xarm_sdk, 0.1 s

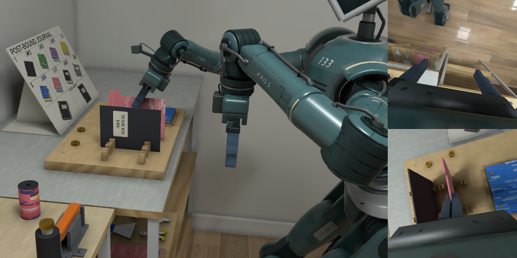R 610 -89 138, 49 1 -87, 2 -100 0, 2. L 320 305 201, -1 -2 -100, 0 100 -2, 110. Base. Camera 315 1182 586, 9 -92 -37, -99 -12 5
right.set_servo_cartesian([609.9, -89.0, 137.8, -179.7, -29.6, 1.0])
right.set_gripper_position(16)
left.set_servo_cartesian([320.4, 305.1, 201.0, -178.9, -0.4, 179.9])
left.set_gripper_position(850)
base.move(0.0, 0.0, 0.0)

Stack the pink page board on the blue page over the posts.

right.set_servo_cartesian([610.8, -93.7, 172.8, -177.9, -29.6, 0.1])
right.set_gripper_position(0)
left.set_servo_cartesian([320.3, 305.3, 201.0, -178.9, -0.4, 179.9])
base.move(0.1, 0.0, 0.0)
